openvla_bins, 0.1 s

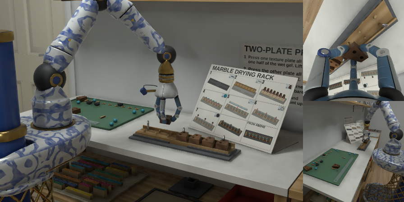R 58 69 1666, 1 97 25, 34 -24 91, 34, tips 0 -23 146, 23 13 146, -22 13 146. Base. Camera 597, -1 -97 -26

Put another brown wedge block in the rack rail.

131 134 125 129 124 126 34 128 128 128 127 129 128 129 129 128 128 128 128
